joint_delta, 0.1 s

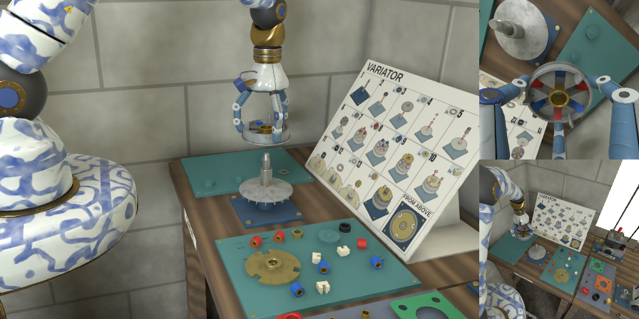R joints -12 36 12 93 -9 52 -66, 531 177 938, 1 0 -100, -5 100 0, 94, tips 0 -56 147, 48 28 147, -47 27 147. Torso joints 544. Base. Camera 205 -702 1265, 26 88 -40, 96 -29 0

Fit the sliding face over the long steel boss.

R551435504556509512450485t500520498i473484495m527485495 B500500500
